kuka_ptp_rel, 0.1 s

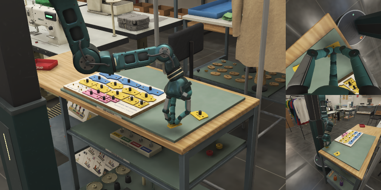R joints 29 5 90 -27 -70 -147, 354 -220 60, -19 0 -98, -46 88 9, 6, tips 0 -10 152, 10 6 152, -11 6 151. Torso joints 811. Base. Camera -480 -1097 725, 56 71 -42, 77 -64 -5

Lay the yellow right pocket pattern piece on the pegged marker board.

PTP_REL {A1 -4.12, A2 -2.15, A3 3.88, A4 -1.19, A5 -3.21, A6 2.55}
GRIP(0.0)
